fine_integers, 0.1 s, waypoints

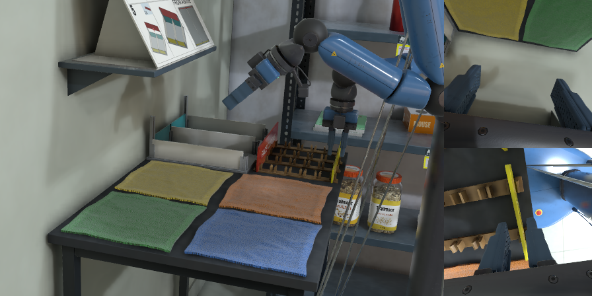R 181 -104 897, 0 0 -100, -100 -1 0, 24. L 403 250 1097, 71 0 -71, 1 100 1, 94. Base. Camera 83 1574 1395, 24 -92 -30, -96 -27 6
18122,-10400,89728,-22260,22137,-6,2404,40314,24973,109749,87,23533,42,9400,0,0,0

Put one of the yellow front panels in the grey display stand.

18135,-10385,89273,-22230,22157,65,2487,40308,25007,109703,68,23666,15,9400,1,-56,-5
